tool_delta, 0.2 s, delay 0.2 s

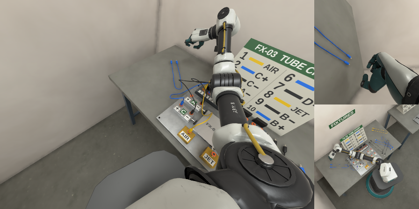R 248 348 685, -3 85 53, -98 -13 16, 11, tips 18 29 106, 17 66 108, 7 44 74, -10 40 66, -21 39 59. Base. Head -27 48. Camera 486, 6 84 55, 100 -7 0

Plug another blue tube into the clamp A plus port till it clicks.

R517524538494486478500t500500500i500500499m500500500r500500500l500500500 B500500500
